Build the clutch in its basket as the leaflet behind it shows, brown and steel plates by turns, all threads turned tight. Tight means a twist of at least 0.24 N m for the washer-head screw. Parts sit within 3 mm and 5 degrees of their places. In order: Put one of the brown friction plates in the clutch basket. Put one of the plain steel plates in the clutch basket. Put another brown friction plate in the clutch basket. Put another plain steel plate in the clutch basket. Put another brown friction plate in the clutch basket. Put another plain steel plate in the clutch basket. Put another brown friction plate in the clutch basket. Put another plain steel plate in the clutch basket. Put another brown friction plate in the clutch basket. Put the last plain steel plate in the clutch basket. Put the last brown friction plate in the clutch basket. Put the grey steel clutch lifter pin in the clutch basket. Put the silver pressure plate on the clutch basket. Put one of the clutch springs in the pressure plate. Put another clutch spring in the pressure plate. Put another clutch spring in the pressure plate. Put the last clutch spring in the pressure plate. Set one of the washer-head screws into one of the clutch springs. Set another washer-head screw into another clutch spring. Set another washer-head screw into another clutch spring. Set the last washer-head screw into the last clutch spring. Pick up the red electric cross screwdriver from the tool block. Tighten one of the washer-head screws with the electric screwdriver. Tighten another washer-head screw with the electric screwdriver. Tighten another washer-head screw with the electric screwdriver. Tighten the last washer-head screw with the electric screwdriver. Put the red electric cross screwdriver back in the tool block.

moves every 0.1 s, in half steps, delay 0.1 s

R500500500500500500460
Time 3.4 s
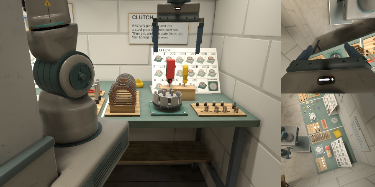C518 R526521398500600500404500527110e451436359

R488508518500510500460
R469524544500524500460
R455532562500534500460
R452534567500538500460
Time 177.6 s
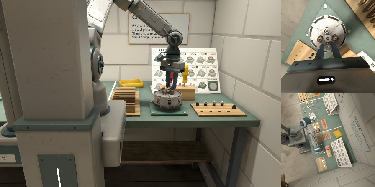C518 R538571483500600500427500569027e464463474

R572504498e553528518
R589522500e571544524
R589526498e574546519
R584530495e575548514
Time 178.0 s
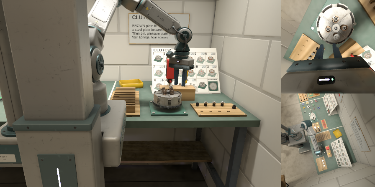C518 R553572483499600499427500569030e477471478

R584534497e574550511
R583540500
R581544498
R578546497501500498500
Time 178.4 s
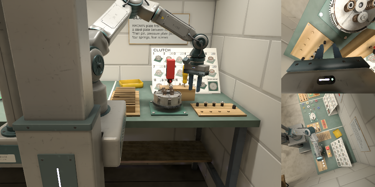C518 R571580482499600500427500569030e494483480

R570544499
R544528500
hold
hold
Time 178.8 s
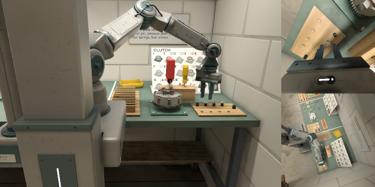C518 R583588482499600500427499569030e503490479

R498498501
R500502500
R500512500
R498526501e502518508
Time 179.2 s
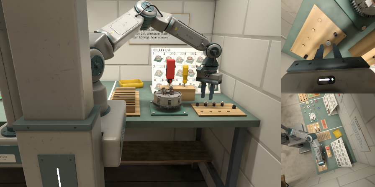C518 R582588482500600500427500569030e503490479

R499534502
R499532502
R500518500
hold
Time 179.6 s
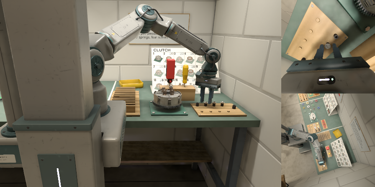C518 R582594482500600500427500569030e503494480

hold
R500500500500500500470
hold
hold
